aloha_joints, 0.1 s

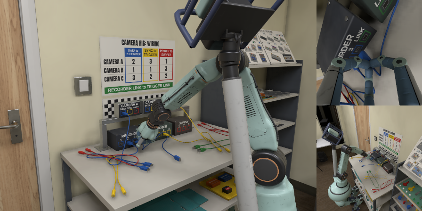R joints -23 5 115 -63 20 -107, 531 152 884, 64 1 -77, -77 -6 -64, 2, tips 0 -7 130, 8 4 133, -9 4 132. Torso joints 91. Base. Camera -403 773 1296, 77 -61 -20, -62 -79 0
[-0.397, 0.085, 2.014, -1.106, 0.341, -1.872, 0.01, 0.000, -0.007, 0.130, 0.008, 0.004, 0.133, -0.009, 0.004, 0.132, 0.091, 0.000, 0.000, 0.000]

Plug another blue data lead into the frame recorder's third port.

[-0.392, 0.068, 2.021, -1.046, 0.340, -1.930, 0.00, 0.000, -0.006, 0.129, 0.001, 0.001, 0.128, -0.002, 0.002, 0.128, 0.091, 0.000, 0.000, 0.000]
